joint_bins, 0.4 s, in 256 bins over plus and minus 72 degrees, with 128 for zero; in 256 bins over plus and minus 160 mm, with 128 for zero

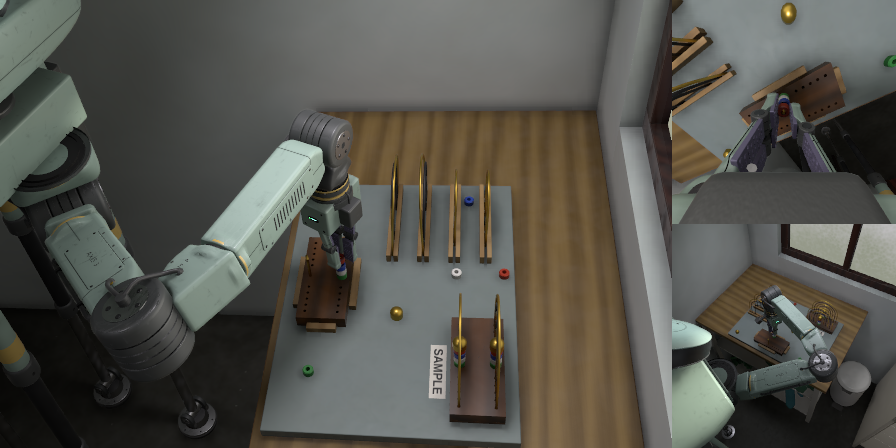R joints 38 104 -81 124 -74 90 -83, 578 171 99, 0 0 -100, -18 -98 0, 14. Torso joints 554. Base. Camera 1046 -574 1126, -36 57 -74, 90 43 -10

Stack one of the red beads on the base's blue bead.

128 127 126 129 126 127 128 19 128 128 128 128
